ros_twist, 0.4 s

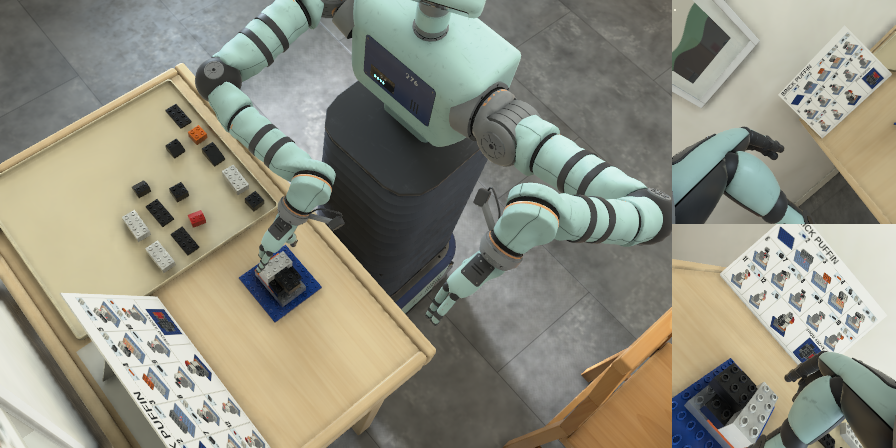R 472 58 958, 1 0 -100, 100 -4 1, 54, tips 13 -6 104, 13 84 105, 5 37 62. L 399 396 1253, 0 0 -100, -100 0 0, 81, tips 13 10 103, 18 -89 104, 3 -90 105. Base. Camera 876 514 2324, -36 -28 -89, -72 69 7

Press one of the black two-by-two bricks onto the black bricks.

right_twist: {linear: {x: -0.035, y: -0.077, z: -0.002}, angular: {x: -0.01, y: 0.02, z: 0.61}}
right_gripper: {position: 0.035}
right_thumb: {thumb_x: 0.002, thumb_y: 0.025, thumb_z: -0.001}
right_index: {index_x: 0.001, index_y: -0.021, index_z: 0.000}
right_middle: {middle_x: 0.000, middle_y: 0.000, middle_z: 0.000}
left_twist: {linear: {x: 0.000, y: -0.001, z: 0.000}, angular: {x: 0.00, y: 0.00, z: 0.00}}
left_gripper: {position: 0.081}
left_thumb: {thumb_x: 0.000, thumb_y: 0.000, thumb_z: 0.000}
left_index: {index_x: 0.000, index_y: 0.000, index_z: 0.000}
left_middle: {middle_x: 0.000, middle_y: 0.000, middle_z: 0.000}
cmd_vel: {linear: {x: 0.000, y: 0.000}, angular: {z: 0.000}}
